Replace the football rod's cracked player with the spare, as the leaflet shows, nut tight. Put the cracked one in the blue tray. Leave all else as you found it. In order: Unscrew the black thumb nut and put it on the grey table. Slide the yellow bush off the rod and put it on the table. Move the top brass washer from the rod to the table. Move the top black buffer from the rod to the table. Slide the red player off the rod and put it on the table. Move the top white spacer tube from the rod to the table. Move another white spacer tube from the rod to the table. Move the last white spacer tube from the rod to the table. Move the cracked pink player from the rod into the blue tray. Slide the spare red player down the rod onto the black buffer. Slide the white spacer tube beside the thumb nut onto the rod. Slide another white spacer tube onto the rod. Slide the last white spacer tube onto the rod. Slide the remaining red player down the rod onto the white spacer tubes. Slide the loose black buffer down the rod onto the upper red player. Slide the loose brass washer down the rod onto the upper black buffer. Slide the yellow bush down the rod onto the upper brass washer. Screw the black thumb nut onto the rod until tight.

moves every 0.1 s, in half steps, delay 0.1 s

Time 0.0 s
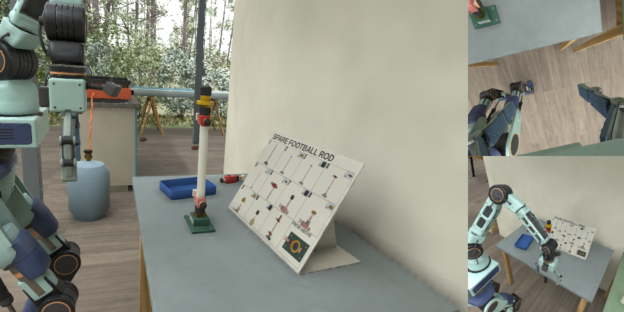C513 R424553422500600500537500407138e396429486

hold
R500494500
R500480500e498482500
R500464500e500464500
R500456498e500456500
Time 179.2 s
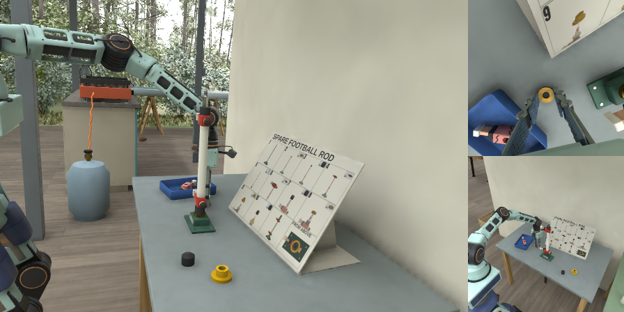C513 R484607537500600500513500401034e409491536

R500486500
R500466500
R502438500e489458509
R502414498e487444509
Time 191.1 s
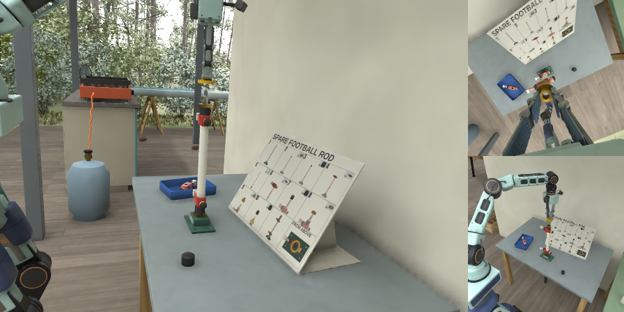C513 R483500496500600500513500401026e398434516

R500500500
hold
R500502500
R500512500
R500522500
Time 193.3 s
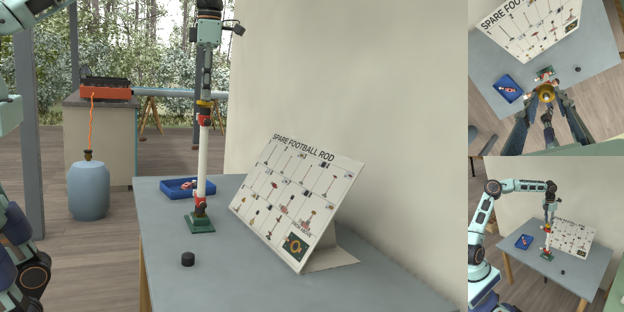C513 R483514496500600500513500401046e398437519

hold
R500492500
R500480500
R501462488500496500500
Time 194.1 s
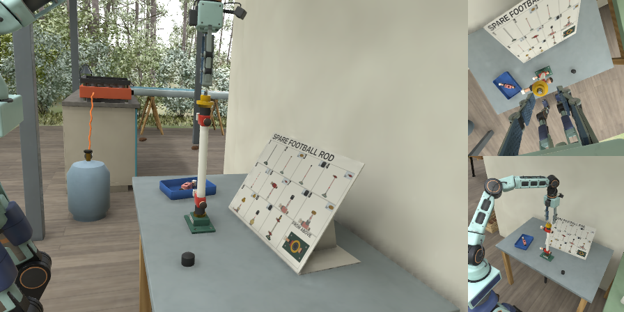C513 R483503490500600500521500402056e398433513

R499524402500470500500e521500458
R497550412500468500500e523506464
R500570426500466500500
R501582436498464500500
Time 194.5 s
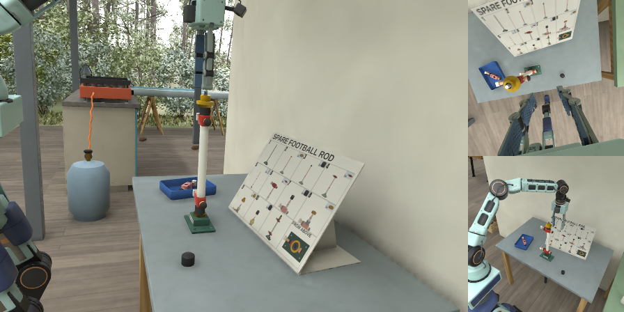C513 R483507469500600501543501410056e403433504

R500586444498464500500
R499590454500464500500
R499592460500464498500e525526484
R499594466498464498500e525530488
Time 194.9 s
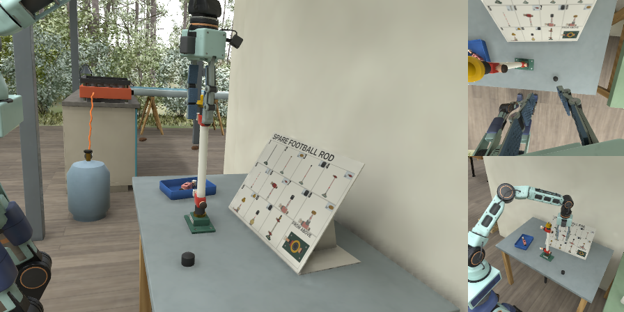C513 R483526457499600501566501425056e409438498

R498596470498464498500e527530484
R498598472500464498500e529534480
R498600474500464498500
R498602478498464500500
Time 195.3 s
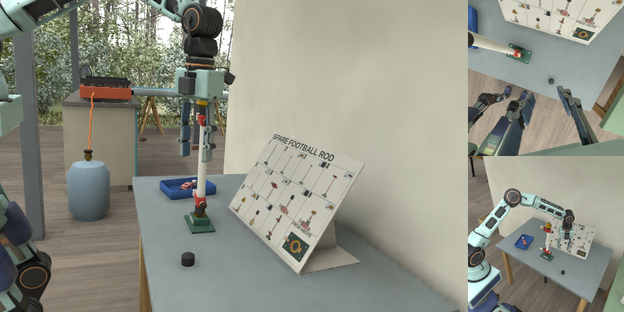C513 R483548450500600501584501446056e415445494

R501602480498466500500
R501604480500468498500e528550476
R499604482500470498500e526554476
R499600484500472498500e522554476
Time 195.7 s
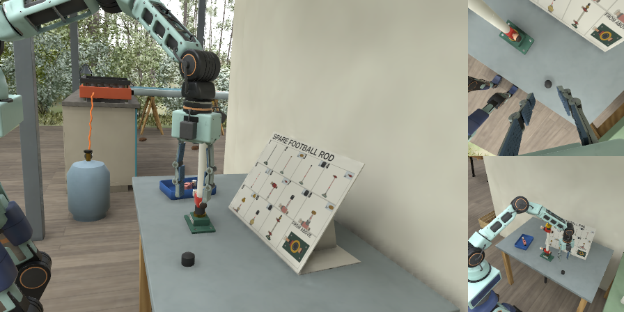C513 R483571445499600500595501470056e422456488

R499594484500474498500
R497576486500480498500
R499550490500488498500
R500528496
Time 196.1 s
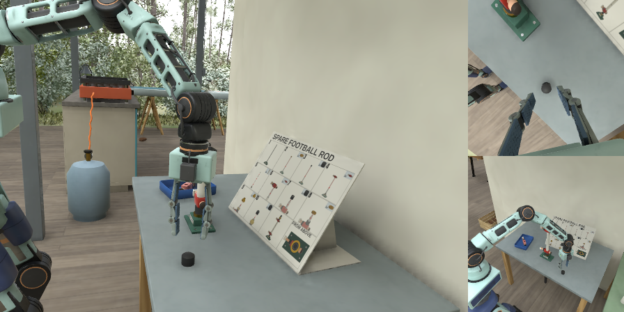C513 R482591442500600500599500489056e426467482

R500510498500498500500
hold
hold
R500500500
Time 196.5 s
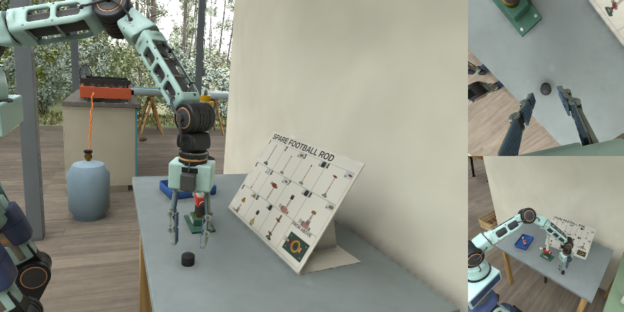C513 R482595441500600500600500491056e427470481

R500506500
R500514500
R500526500
R500540500
R500544500
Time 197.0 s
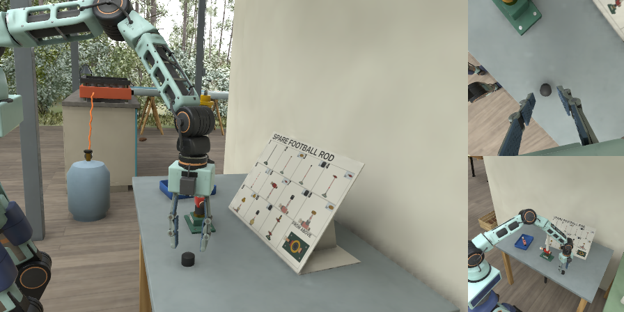C513 R482598441500600500600500491056e427472480

R500534500
R500520500500500498463
R500510500
R500506500
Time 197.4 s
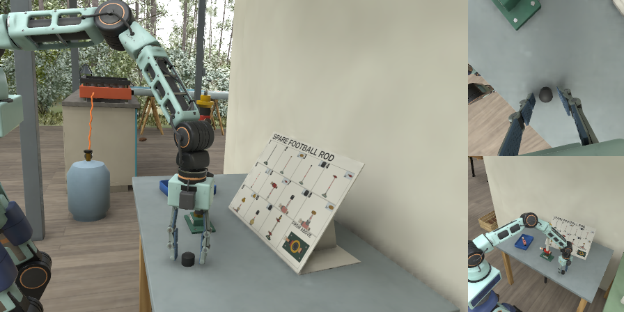C513 R482605441500600500600500491056e429477479

hold
R500500500
hold
hold
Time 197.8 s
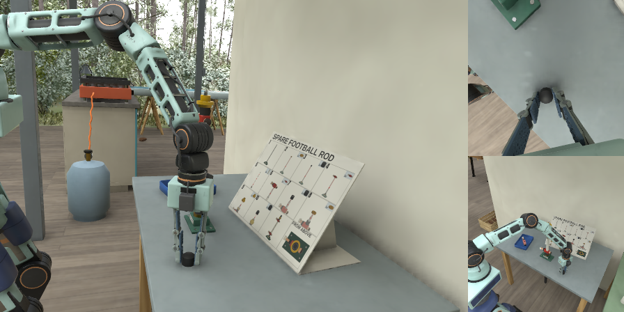C513 R482606441500600500600500491031e429478479

hold
hold
R500486500e499494510
R500466500
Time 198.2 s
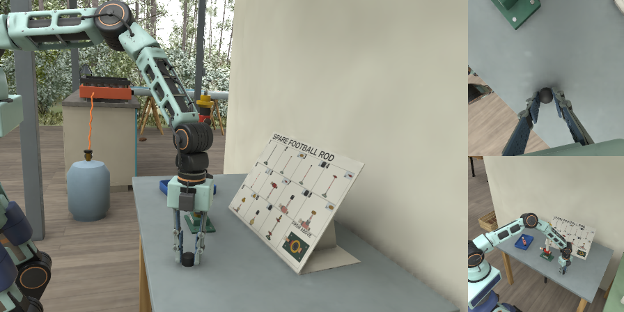C513 R482606441500600500600500491030e429477479

R500436504500492500500
R500410504498482502500
R499398510498476502500
R499394516500472502500e475428520
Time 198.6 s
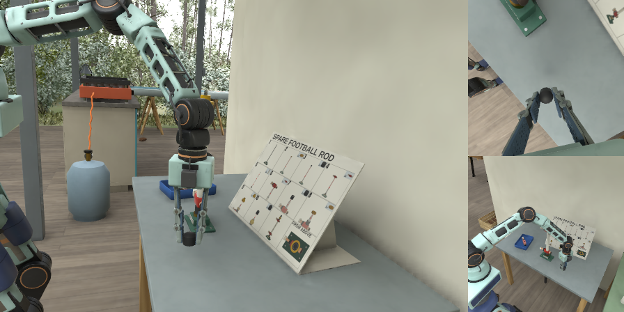C513 R482590442501600500600499500030e426468481

R500394524500470502500e472430522
R500396530500468502500e469434520
R501396534500466502500e465436521
R501398538500464502500e463440519
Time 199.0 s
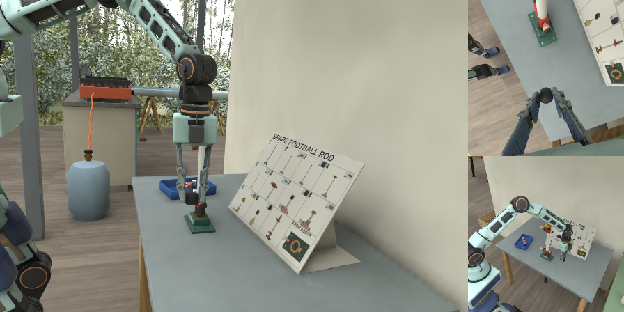C513 R482567447501600500597499524030e420451486

R503398542500462502500e463444517
R503400540500462502500e463450515
R503400542500462500500e463452513
R503402544500464500500e463456511
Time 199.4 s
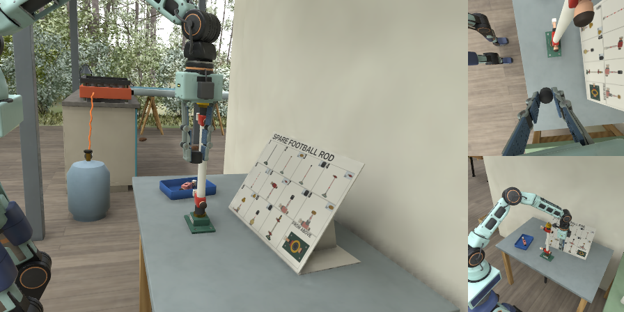C513 R483544456501600499586500550030e411438490

R503402546500464502500e465462509
R504404550500464502500e468468506
R502408556502464502500e471472508
R503412562502466502500
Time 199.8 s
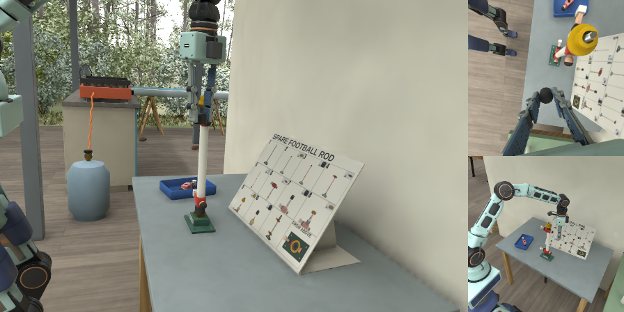C513 R483522467501600499569500572030e403429492

R503420570500468500500
R502430580500470500500
R499446588500472502500
R498464586502476502500
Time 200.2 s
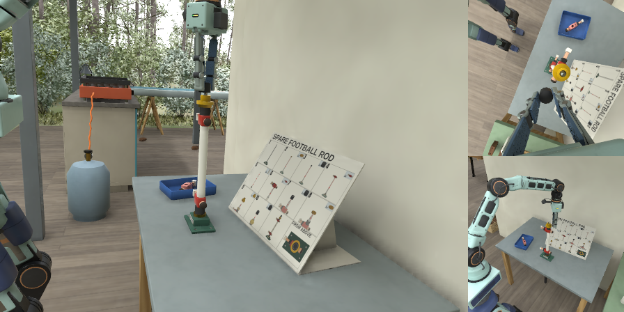C513 R483505483501600499550500587030e397424495

R501482566502484502500
R501492544502490500500
R499498520
hold
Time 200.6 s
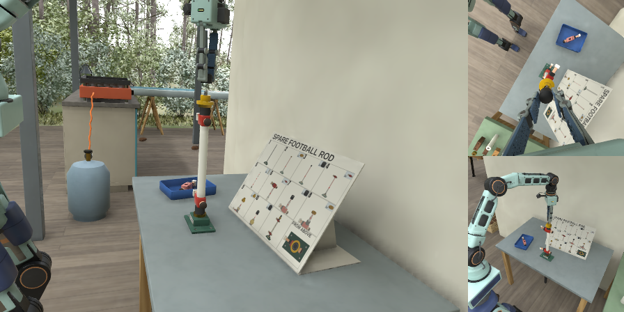C513 R483502496500600500540500592030e396424498

hold
hold
R500510500
R500520500e503506510
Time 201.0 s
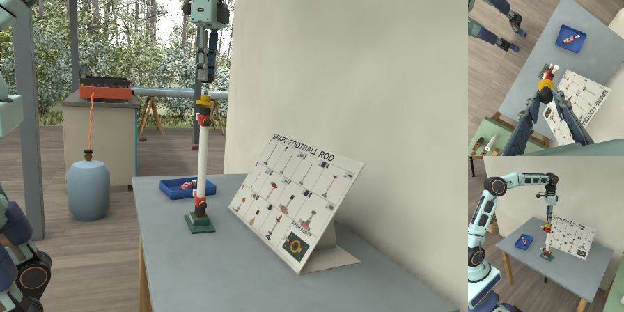C513 R483502496500600500540499592030e395424499

R500526500
R500526500
R500522498
R500516500
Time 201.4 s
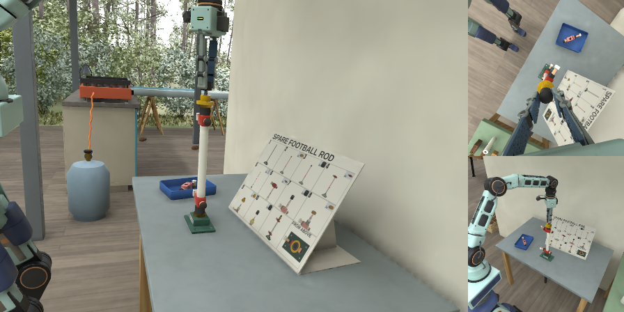C513 R483507496500600500540500592030e396425500

hold
R500502500
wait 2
R500502500498534500500
R500502500500570500500
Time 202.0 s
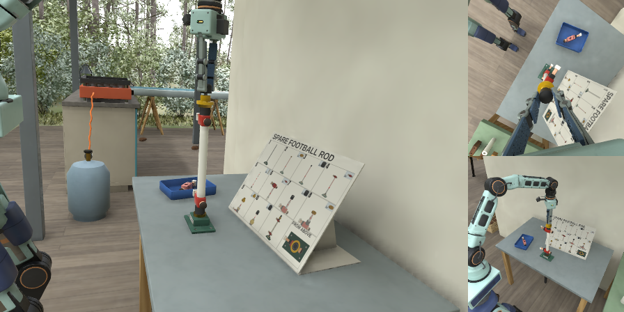C513 R483508496500600501540499592030e396425500

R500502500500592500500
R500502500500600500500e502510526
R500502500500604500500
R500502500500606500500
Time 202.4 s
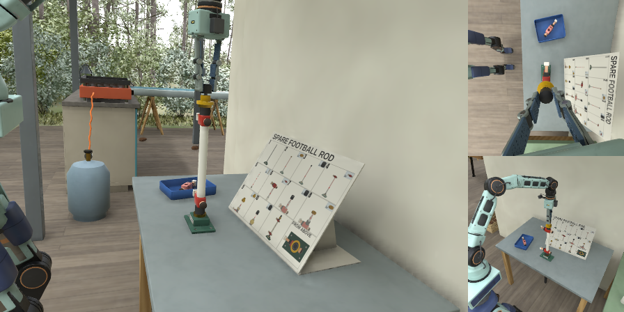C513 R483509496500600500586499550030e396426504

R500502500500606500500
R500502500500606500500e504516528
R500502500500606500500
R500502500500606500500
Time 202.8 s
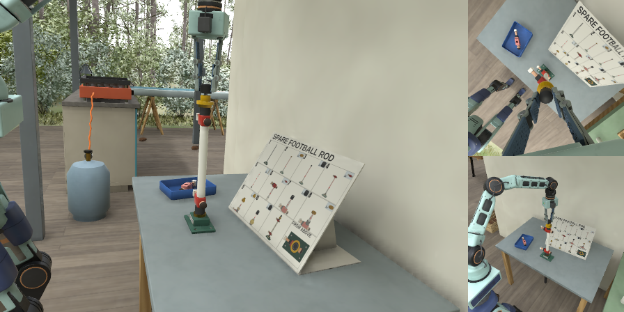C513 R483509496500600500596500473030e396429509

R500502500500606500500
R500502502500606502500e506520526
R500502502500604500500
R500502502500606500500
